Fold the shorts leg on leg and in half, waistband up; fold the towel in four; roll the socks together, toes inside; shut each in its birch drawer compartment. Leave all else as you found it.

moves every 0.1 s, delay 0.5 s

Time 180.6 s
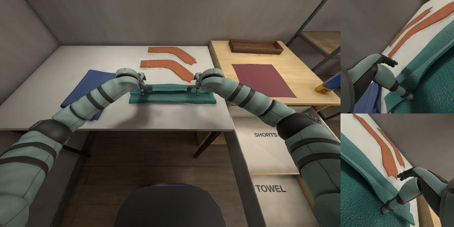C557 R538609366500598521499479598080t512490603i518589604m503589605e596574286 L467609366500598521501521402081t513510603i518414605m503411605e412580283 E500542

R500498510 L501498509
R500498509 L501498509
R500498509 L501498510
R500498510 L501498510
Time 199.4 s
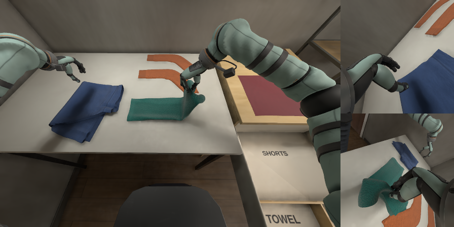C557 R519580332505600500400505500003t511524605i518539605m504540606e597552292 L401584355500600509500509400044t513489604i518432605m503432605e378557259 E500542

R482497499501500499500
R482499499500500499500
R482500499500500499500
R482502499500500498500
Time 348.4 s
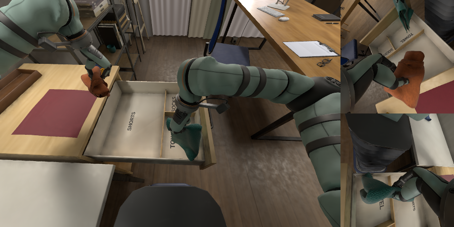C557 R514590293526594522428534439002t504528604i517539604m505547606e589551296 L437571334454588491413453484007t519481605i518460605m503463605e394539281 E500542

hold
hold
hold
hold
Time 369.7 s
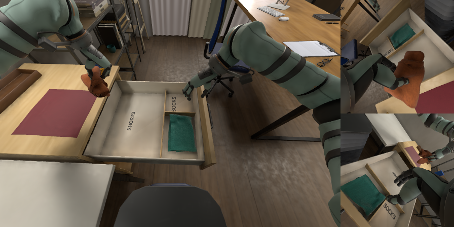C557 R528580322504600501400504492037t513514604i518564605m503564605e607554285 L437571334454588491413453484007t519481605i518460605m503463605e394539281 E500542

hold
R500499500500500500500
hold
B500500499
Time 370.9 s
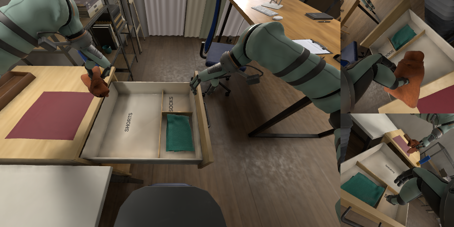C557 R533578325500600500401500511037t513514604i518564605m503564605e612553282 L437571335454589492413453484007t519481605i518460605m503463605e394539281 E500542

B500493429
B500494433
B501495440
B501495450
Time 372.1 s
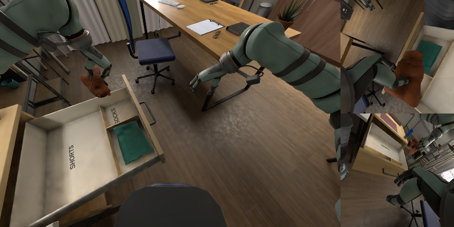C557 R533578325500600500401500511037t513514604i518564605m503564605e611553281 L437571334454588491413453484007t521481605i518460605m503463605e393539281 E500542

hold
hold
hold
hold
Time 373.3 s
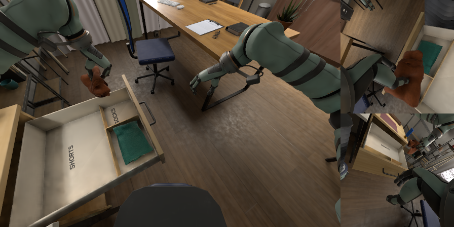C557 R533578325500600500401500511037t513514604i518564605m503564605e612553281 L437571334454588491413453484007t521481605i518460605m503463605e394539281 E500542

L494504503500510500500
L493506503500511500500
L493507504500511500500
L493508504500512500500
L492508504500512500500t496466487
L492509504501513500500
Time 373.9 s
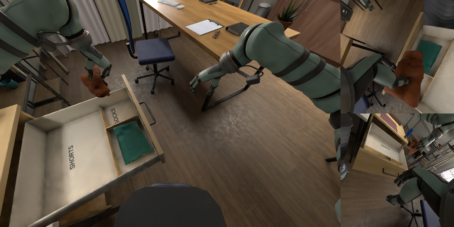C557 R533578325500600500401500511037t513514604i518564605m503564605e612553281 L436572335454588494412453489007t521481605i518460605m503463605e394540281 E500542

L493510504501513500500
L493511505500513501500
L492512505500513501500
L492513505500514500500
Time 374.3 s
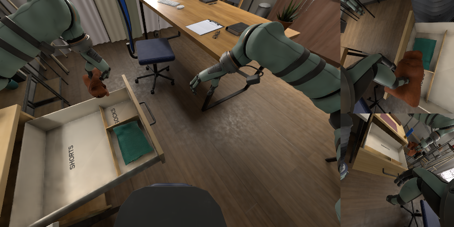C557 R533578325500600500401500511037t513514604i518564605m503564605e612553281 L433576338453588502412453505006t521481605i518460605m503464605e394544282 E500542

L492514505500515500500
L492514506500515500500
L492516506500515500500
L492516506501515501500
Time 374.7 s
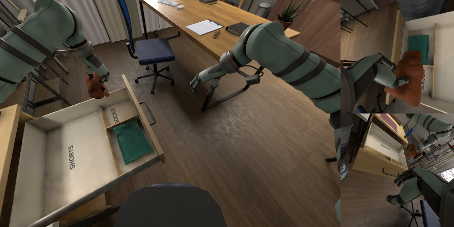C557 R533578325500600500401500511037t513514604i518564605m503564605e612553281 L429581341454588511414453522006t522480605i518460605m503464605e395548282 E500542

L492517506501515501500
L492518507500515500500
L493520507500515500500
L493521507501515501500
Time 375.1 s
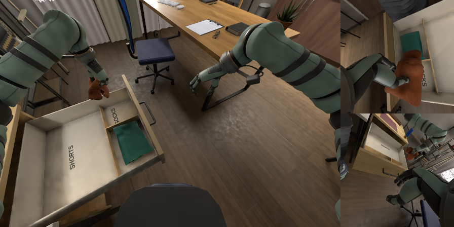C557 R533578325500600500401500511037t513514604i518564605m503564605e612553281 L426588344459589521421454541005t523480605i518459605m503464605e396553283 E500542

L492522507501515501500
L492522507500515500500t494468487
L493523507500514500500
L495523506501514500500
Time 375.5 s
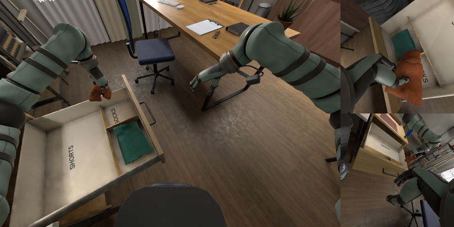C557 R533578325500600500401500511037t513514604i518564605m503564605e612553281 L422597348465589530433453557005t523479604i518459605m503464604e399559284 E500542

L495522505501513500500
L495520504501509501500
L496519504501505501500
L497519504501503501500
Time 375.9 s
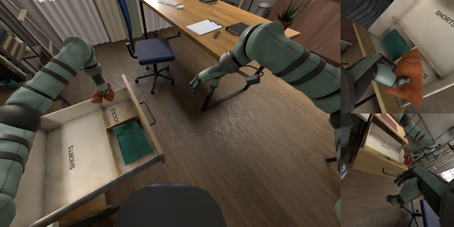C557 R533578325500600500401500511037t513514604i518564605m503564605e612553281 L419608352472589537447454571004t524479604i518459605m503465604e403566285 E500542

L498518503502502501500
L498518502502502501500
L497517502501502501500
L498517502501502501500
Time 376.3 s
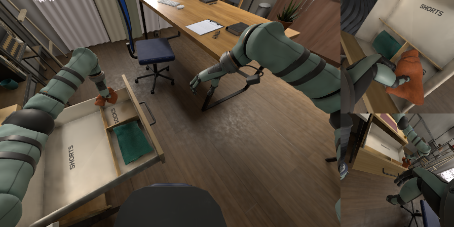C557 R533578325500600500401500511037t513514604i518564605m503564605e612553281 L417618355478588542460453578004t525479604i518459605m504465604e407571285 E500542

L499516502
L500509500501501500500
hold
hold
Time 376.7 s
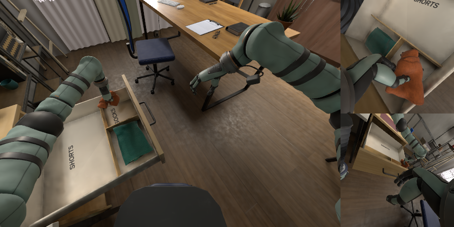C557 R533578325500600500401500511037t513514604i518564605m503564605e612553281 L415628357479587544463451579004t525479604i518460605m504465604e411574286 E500542

hold
hold
hold
hold
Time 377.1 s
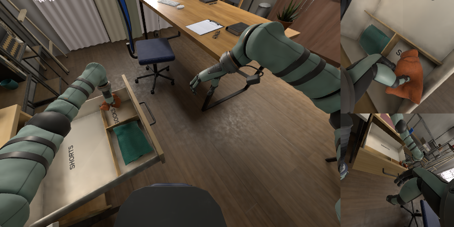C557 R533578325500600500401500511037t513514604i518564605m503564605e612553281 L415634358480587545464450579004t525479604i518460605m504465604e413575286 E500542

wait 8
L500501498500501500500
L501503497
L502504497500502500500
L503504497
L503504496501502500500
L503504495
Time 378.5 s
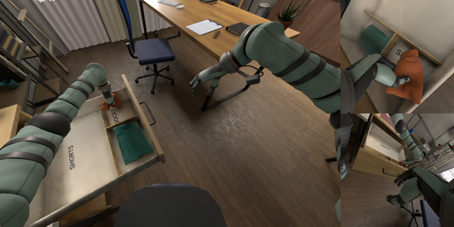C557 R533578325500600500401500511037t513514604i518564605m503564605e612553281 L415634358480587546465450579004t525479604i518460605m504465604e413575286 E500542

L504504494501501500500
L505504494501501500500
L505504494501501501500
L505503494501502501500
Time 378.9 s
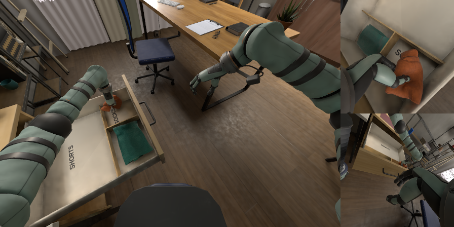C557 R533578325500600500401500511037t513514604i518564605m503564605e612553281 L416636357481587546466450580004t525479604i518460605m504465604e413577285 E500542

L506503494
L506504494501501500500
L505505494
L504505494501501500500
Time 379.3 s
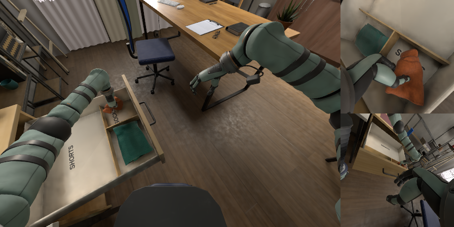C557 R533578325500600500401500511037t513514604i518564605m503564605e612553281 L417639356481586548468449580004t525479604i518460605m504465604e412580283 E500542

L504505495501501500500
L504505495501501500500
L504505495
L504505495501500501500
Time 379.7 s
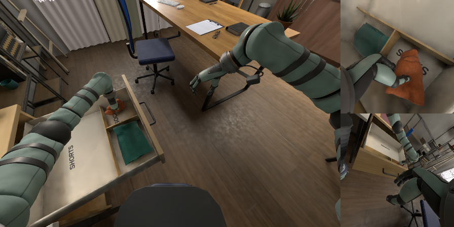C557 R533578325500600500401500511037t513514604i518564605m503564605e612553281 L420642354481585549470447580003t525479604i518460605m504466604e411582281 E500542

L504505496
L503504496501501500500
L503504496
L502504496
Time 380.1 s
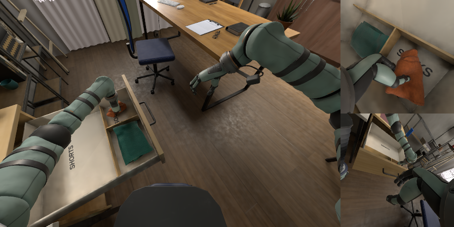C557 R533578325500600500401500511037t513514604i518564605m503564605e612553281 L421645352482584551471446579003t525479604i518460605m504466604e410584280 E500542

L502505496501500501500
L502504497
L502501498
hold
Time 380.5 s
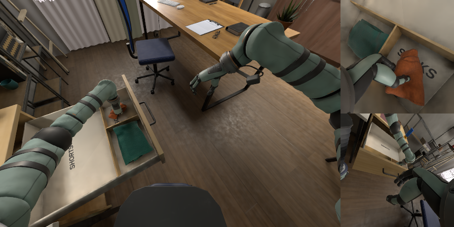C557 R533578325500600500401500511037t513514604i518564605m503564605e612553281 L423648351482584552472445579003t525479604i518460605m504466604e410586278 E500542

L500498499
hold
hold
hold
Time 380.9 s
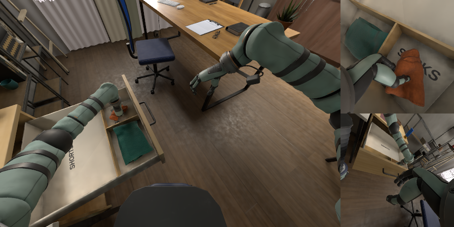C557 R533578325500600500401500511037t513514604i518564605m503564605e612553281 L424650350481583553472444578003t525479604i518460605m504466604e410587278 E500542

L499498500500501500500t493472490i497518491m501503497
Lt490487497i500499499m499488502
L500499500500501499500t488505500i500478502m498472503
L500499499499500499500t488511501i500475501m500472502
L500498498494500498500t490514500i499478498m502474499
L500498498490500497500t493513499i499483496
L500498498489500496500t498505499i500493498m501493499
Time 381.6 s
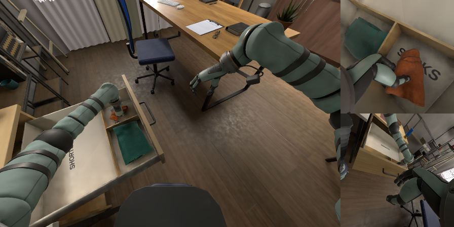C557 R533578325500600500401500511037t513514604i518564605m503564605e612553281 L424650350481583553473444578006t525479604i518458605m503463604e411587278 E500542

L500497498491500497500t500501500i500498500m500499500
L500497498492500498500t502498500i500502501
L500498498493500498500i500502501
L501498497494500498500t501499500
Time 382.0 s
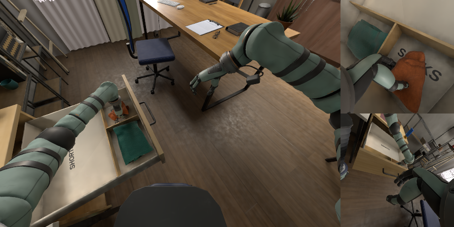C557 R533578325500600500401500511037t513514604i518564605m503564605e612553281 L424651350485588546471452583046t512490605i517432605m503432605e414585281 E500542

L501497496495500498500
L501497497496500499500
L500497496497500500500e531479516
L499495495
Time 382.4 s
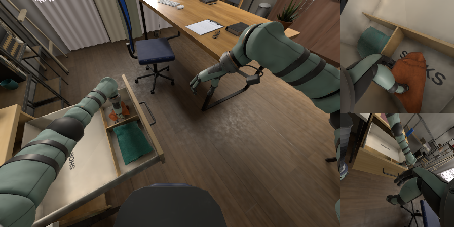C557 R533578325500600500401500511037t513514604i518564605m503564605e612553281 L424651350489593534469465588048t512491604i517430605m503431605e422581287 E500542

L499495495e499500500
L500493496500500500500e485509493
L501489495e477514489
L501487494
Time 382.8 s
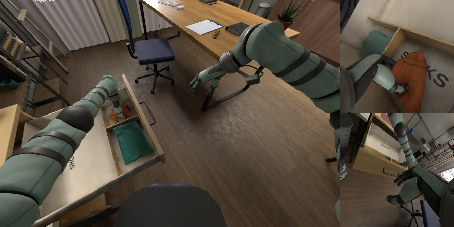C557 R533578325500600500401500511037t513514604i518564605m503564605e612553281 L424651349491596527469471591047t512491604i518431605m503431605e433574293 E500542

L501486494
L501485494
L502485494
L502485494501499500500
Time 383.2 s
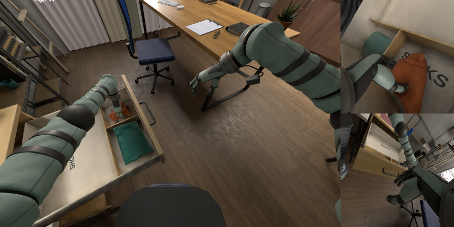C557 R533578325500600500401500511037t513514604i518564605m503564605e612553281 L424649349491596527469472591047t513491604i518431605m503431605e427576291 E500542

L501484494501498500500
L501484494501498500500
L501484495501498500500
L502483495502497500500
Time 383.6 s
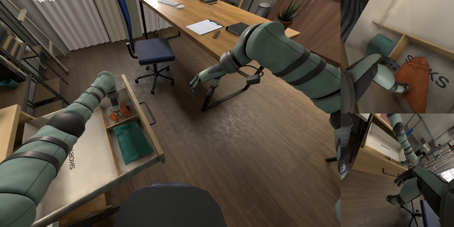C557 R533578325500600500401500511037t513514604i518564605m503564605e612553281 L425643348490596527469471591047t513491604i518431605m503431605e420579287 E500542

L501483494502497501500
L500484493501497501500
L500484494501497500500
L500484494501497500500
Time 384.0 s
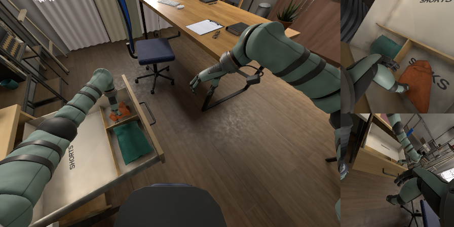C557 R533578325500600500401500511037t513514604i518564605m503564605e612553281 L425637346489595529466469589047t513491604i518431605m503431605e414580284 E500542

L501484493502497500500
L500484493502497500500
L499485494501497501500
L500486494501498501500
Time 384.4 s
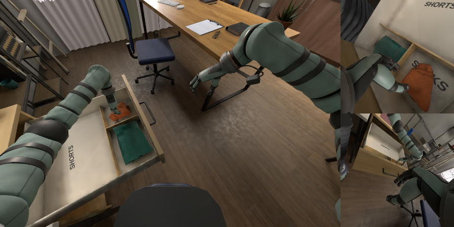C557 R533578325500600500401500511037t513514604i518564605m503564605e612553281 L425630344487594531463467586047t513491604i518431605m503431605e408579282 E500542

L500486494501498500500
L499487494501498500500
L499487494501498500500
L500487494501498500500
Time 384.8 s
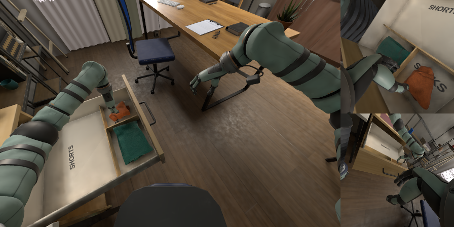C557 R533578325500600500401500511037t513514604i518564605m503564605e612553281 L425624341484593532459464584047t513491604i518431605m503431605e403577280 E500542

L500488494501498501500
hold
L500497498500499500500
L500498499
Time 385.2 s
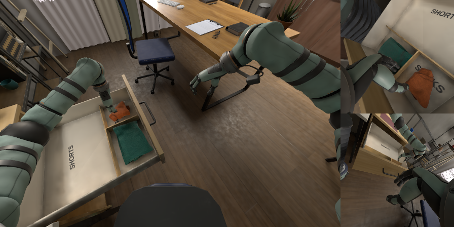C557 R533578325500600500401500511037t513514604i518564605m503564605e612553281 L425619339483593534457462582047t513491604i518431605m503431605e399574278 E500542

hold
R501498499t500498500i500502500m500503500 L500496499t500497500i500502500m500502500
R505498500500502500500 L501487498500495500500t500494500i500503500
R509498501500505499500i500502500 L502476496500490500500t500498500i500502500
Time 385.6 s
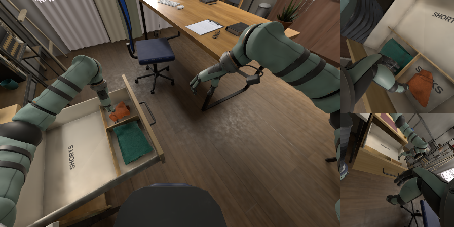C557 R533578325500600500401500511037t513514604i518564605m503564605e612553281 L425616338481592534455461581047t513491604i518431605m503431605e397573277 E500542

R510498501499506499500 L503471496500488499500t500494500i500504500m500502500
R510499500499505499500 L504471496500487499500t500501500i501500500m500501500
R511499501499505499500 L504472496499487500500i501500500
R511498502500506499500 L504473496499487500500i500499500
